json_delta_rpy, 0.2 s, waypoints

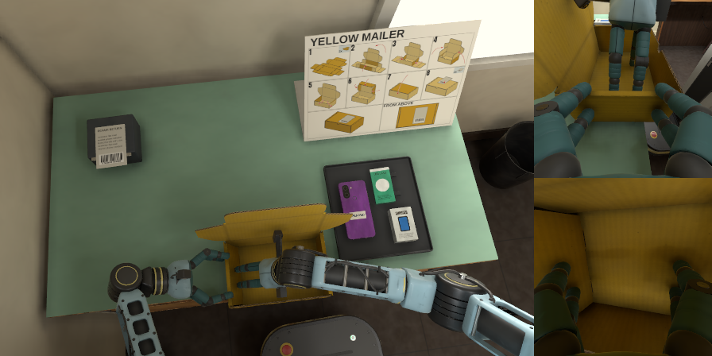R 346 167 33, 9 25 -97, -7 -97 -25, 112, tips 18 -68 130, 19 66 131, -19 68 131, -19 -64 132. L 357 268 67, -5 -92 -40, -100 5 0, 72, tips 18 44 131, 19 -44 131, -19 -45 132, -19 45 131. Base. Camera 237 200 1104, 31 -7 -95, -17 -99 1

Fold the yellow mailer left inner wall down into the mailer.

{"right": {"position": {"x": -1.3, "y": 11.4, "z": -7.7}, "rotation": {"roll": -0.4, "pitch": -0.6, "yaw": 1.0}, "thumb": {"thumb_x": -1.0, "thumb_y": -5.5, "thumb_z": -2.4}, "index": {"index_x": 0.0, "index_y": 0.1, "index_z": -0.1}, "middle": {"middle_x": 0.0, "middle_y": 5.9, "middle_z": -2.7}, "ring": {"ring_x": 0.0, "ring_y": -20.4, "ring_z": -11.6}}, "left": {"position": {"x": 0.6, "y": -4.3, "z": 5.5}, "rotation": {"roll": -0.8, "pitch": 0.3, "yaw": -0.1}, "grip": 0.69, "thumb": {"thumb_x": -2.2, "thumb_y": 1.6, "thumb_z": -0.1}, "index": {"index_x": 0.0, "index_y": -3.0, "index_z": 1.0}, "middle": {"middle_x": 0.0, "middle_y": 1.1, "middle_z": 0.6}, "ring": {"ring_x": 0.0, "ring_y": -6.2, "ring_z": 0.7}}, "base": {"forward": 0.1, "left": 0.0, "turn_left": 0.0}}
